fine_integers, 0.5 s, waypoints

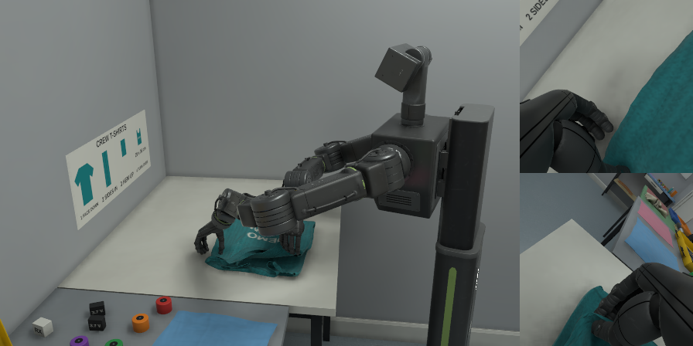R 309 219 57, 0 0 -100, -26 97 0, 0, tips 13 33 103, 17 44 105, 4 45 105, -11 40 102, -24 42 92. L 570 270 20, -5 0 -100, -100 -3 5, 39, tips 13 -13 105, 18 -65 105, 3 -65 105, -10 -65 102, -23 -67 91. Base. Camera -241 1410 775, 46 -82 -34, -88 -48 -3
30856,21947,5704,-4059,31146,-26,0,1265,3262,10350,1715,4443,10494,368,4515,10511,-1055,4026,10236,-2360,4183,9217,56986,26960,1990,22252,-21633,-515,3879,1256,-1344,10498,1769,-6495,10542,329,-6471,10497,-1030,-6545,10237,-2310,-6715,9143,0,0,0

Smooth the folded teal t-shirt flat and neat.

30855,21960,5709,-4061,31150,-53,0,1380,4475,9853,1716,3798,10262,381,4152,10359,-1026,4063,10172,-2353,4179,9217,56144,26968,1928,22177,-21564,-686,2177,1267,-2121,10485,1771,-5509,10552,329,-5649,10506,-1030,-5365,10242,-2321,-5591,9149,-1,1,0
